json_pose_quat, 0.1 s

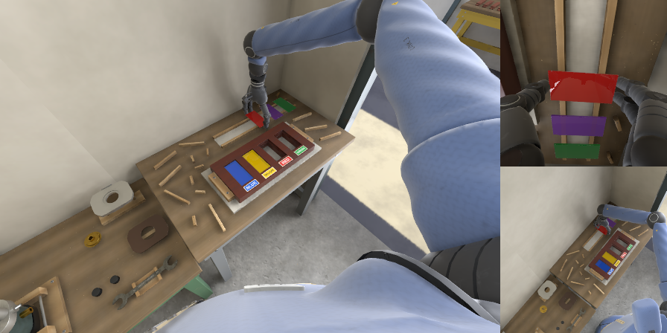R 941 -242 29, 0 0 -100, 90 43 0, 114, tips 0 -71 177, 15 66 178, -15 66 178. Base. Head -13 53. Camera 132 -22 743, 58 -13 -80, -23 -97 0
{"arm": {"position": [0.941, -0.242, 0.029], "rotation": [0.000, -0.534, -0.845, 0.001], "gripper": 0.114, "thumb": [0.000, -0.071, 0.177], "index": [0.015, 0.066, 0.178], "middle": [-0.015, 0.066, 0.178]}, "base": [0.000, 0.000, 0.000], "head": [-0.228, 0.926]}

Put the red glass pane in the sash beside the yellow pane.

{"arm": {"position": [0.941, -0.242, 0.049], "rotation": [0.000, -0.534, -0.845, 0.000], "gripper": 0.099, "thumb": [0.000, -0.063, 0.177], "index": [0.015, 0.059, 0.178], "middle": [-0.015, 0.059, 0.178]}, "head": [-0.228, 0.924]}
